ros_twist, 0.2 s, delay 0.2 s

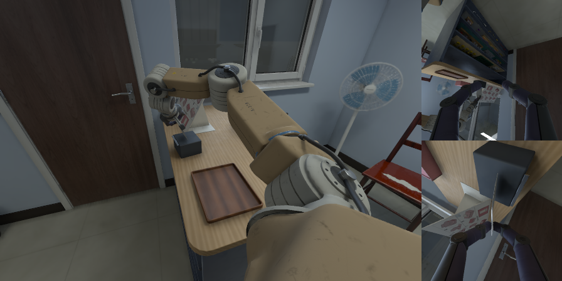R 558 -609 1032, 40 -65 -64, 49 74 -45, 0, tips 0 -7 146, 0 6 146. L 534 110 987, 10 -80 -59, 96 24 -16, 38, tips 0 27 146, 0 -27 147. Base. Head -60 30. Camera 72 -79 1346, 43 -75 -51, -87 -50 0

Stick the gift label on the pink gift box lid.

right_twist: {linear: {x: -0.003, y: -0.003, z: 0.011}, angular: {x: 0.00, y: 0.00, z: 0.00}}
right_gripper: {position: 0.000}
right_thumb: {thumb_x: 0.000, thumb_y: 0.000, thumb_z: 0.000}
right_index: {index_x: 0.000, index_y: 0.000, index_z: 0.000}
left_twist: {linear: {x: 0.000, y: 0.000, z: 0.000}, angular: {x: 0.00, y: 0.00, z: 0.00}}
left_gripper: {position: 0.038}
left_thumb: {thumb_x: 0.000, thumb_y: 0.000, thumb_z: 0.000}
left_index: {index_x: 0.000, index_y: 0.000, index_z: 0.000}
cmd_vel: {linear: {x: 0.000, y: 0.000}, angular: {z: 0.00}}
head: {pan: 0.00, tilt: 0.00}
